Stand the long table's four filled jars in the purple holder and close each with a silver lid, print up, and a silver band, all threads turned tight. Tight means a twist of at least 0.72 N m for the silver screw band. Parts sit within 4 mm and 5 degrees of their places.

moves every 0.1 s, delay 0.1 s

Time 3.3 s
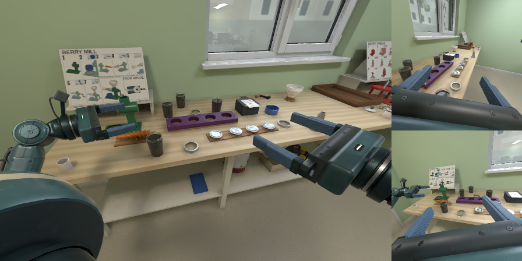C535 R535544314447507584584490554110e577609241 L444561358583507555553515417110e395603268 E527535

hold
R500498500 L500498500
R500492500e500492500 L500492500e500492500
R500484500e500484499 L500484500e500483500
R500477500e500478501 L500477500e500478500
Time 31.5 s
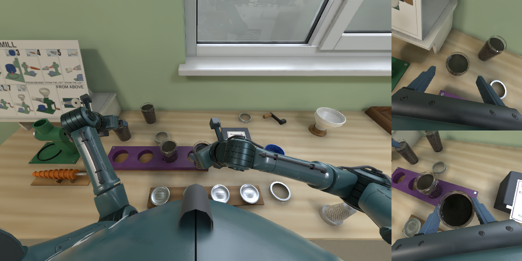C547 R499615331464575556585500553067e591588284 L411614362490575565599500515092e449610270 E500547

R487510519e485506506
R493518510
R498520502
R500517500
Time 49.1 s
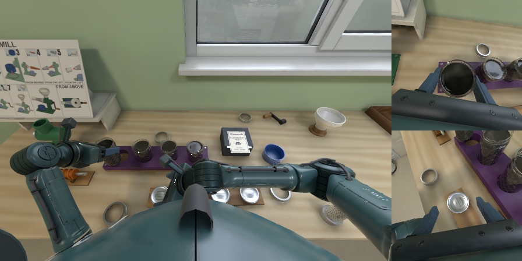C547 R469625298440578518528500596086e577591290 L416615332518572567597499474067e437619243 E500547

L493499476500502501500e491500477
L497499487
hold
hold
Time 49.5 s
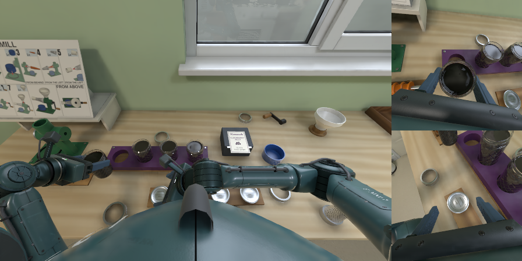C547 R469625298440578518528500596086e577591290 L413615321520573566596500471067e434619233 E500547

hold
hold
hold
L500498501
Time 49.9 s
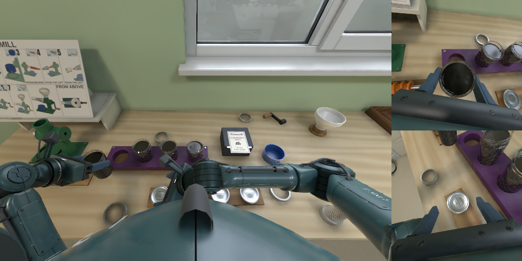C547 R469625298440578518528500596086e577591290 L413615321520573566596500471067e434619233 E500547

L502498509
L505499517
L507499525501500499500
L508498529
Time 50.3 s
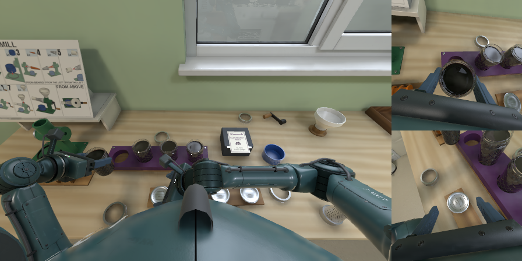C547 R469625298440578518528500596086e577591290 L414615325520573566596500471067e434619236 E500547

L509499532
L509501531
L507509522
L503517511
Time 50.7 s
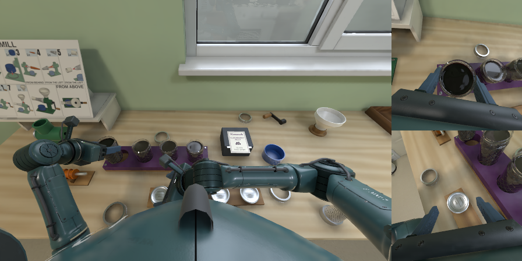C547 R469625298440578518528500596086e577591290 L418615338521572566596499471067e435618247 E500547

L501520503
L500517500e501501491
L500513500
L500508500
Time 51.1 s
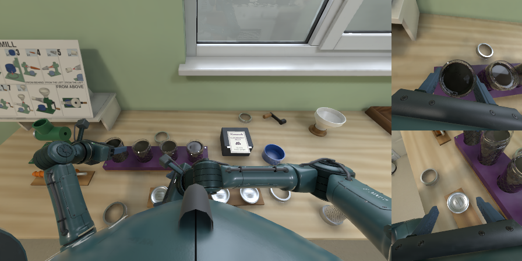C547 R469625298440578518528500596086e577591290 L418623341521572566596499471067e436618245 E500547

hold
hold
hold
hold
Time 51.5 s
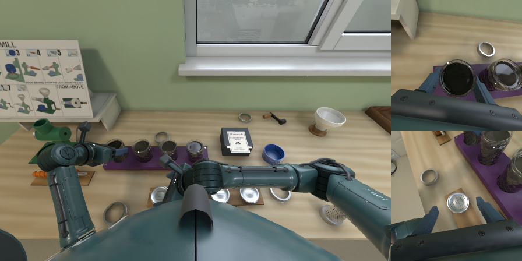C547 R469625298440578518528500596086e576591290 L418625342521572567596500471067e436618244 E500547

hold
hold
hold
hold
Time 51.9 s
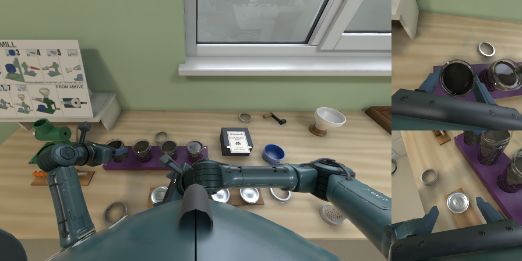C547 R469625298440578518528500596086e576591290 L418625342521572567596500471067e436618244 E500547

hold
hold
hold
hold
